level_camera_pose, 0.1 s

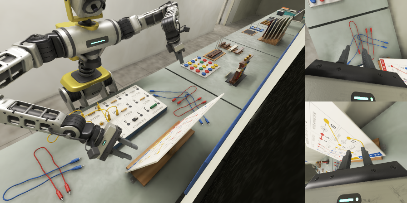R -20 518 301, 85 52 -5, -44 66 -61, 31. L 195 410 818, 45 88 15, 31 0 -95, 37. Base. Camera 1470, 7 67 74, 99 -11 0
R495630325585552495456566439031 L549603455545588515531500405037 B500500500

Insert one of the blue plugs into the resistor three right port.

R486626313593534484465561429031 L549602455
